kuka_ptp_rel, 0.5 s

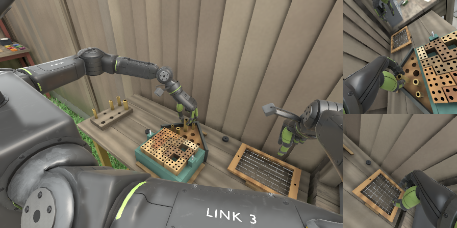R joints -47 114 35 87 105 -40 3, 541 -436 190, -1 0 -100, 99 16 -1, 24, tips 15 20 124, 15 74 126, 6 44 74, -10 40 66, -22 39 59. L joints 89 13 -99 72 107 -46 -22, 531 -81 121, -2 -2 -100, -27 96 -1, 11, tips 15 -33 124, 24 -59 126, 6 -60 125, -10 -43 56, -22 -42 50. Torso joints 446. Base. Camera 35 -377 593, 63 48 -60, 61 -79 1

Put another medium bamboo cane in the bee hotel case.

R: GRIP(24.2)
L: PTP_REL {A1 -1.34, A2 -0.09, A3 -0.26, A4 -0.30, A5 -0.78, A6 0.88, A7 -0.38}
L: GRIP(0.0)
